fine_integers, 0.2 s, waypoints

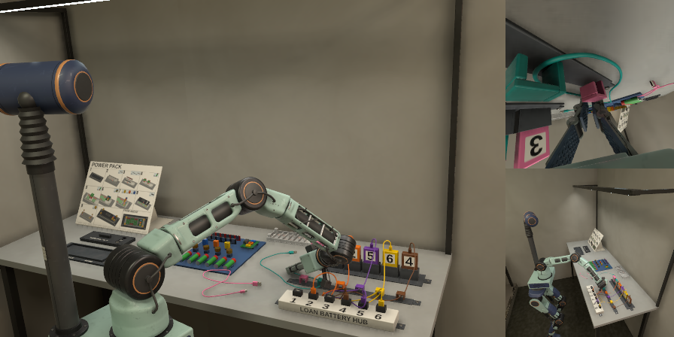R 670 17 871, 21 82 -53, -97 25 0, 10. Base. Camera -588 -906 1644, 73 63 -26, 64 -77 -6
67012,1711,87083,-13675,17623,7506,992,0,0,0

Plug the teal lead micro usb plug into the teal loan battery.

67028,1783,87000,-13679,17625,7501,1000,-9,18,1
